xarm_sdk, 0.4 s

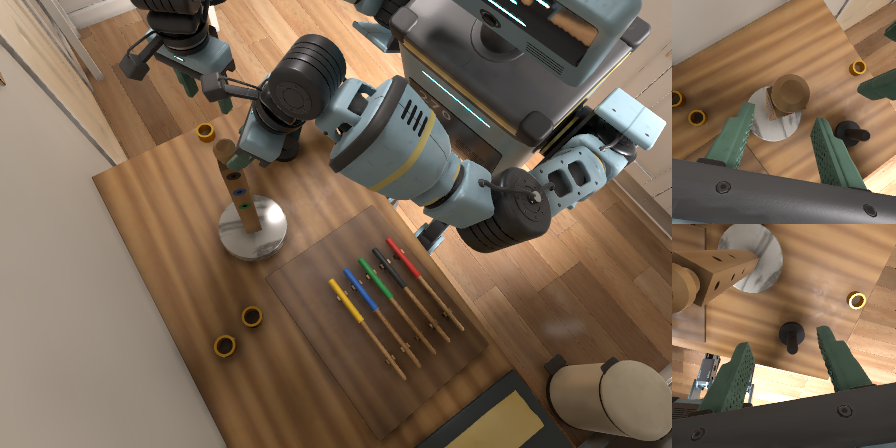R 524 -254 371, -1 1 -100, 32 -95 -1, 58. L 546 -135 383, 30 -41 -86, -81 -58 -1, 52. Base. Camera 692 192 925, -29 -24 -93, -73 68 5
right.set_servo_cartesian([523.8, -254.1, 370.8, -179.1, 0.3, 18.8])
right.set_gripper_position(448)
left.set_servo_cartesian([546.0, -134.9, 382.7, -179.3, -30.6, -54.7])
left.set_gripper_position(400)
base.move(0.0, 0.0, 0.0)

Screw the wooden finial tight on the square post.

right.set_servo_cartesian([534.8, -228.7, 379.0, -179.0, -0.1, 56.9])
left.set_servo_cartesian([517.4, -58.5, 316.8, -171.4, -14.2, -64.4])
left.set_gripper_position(347)
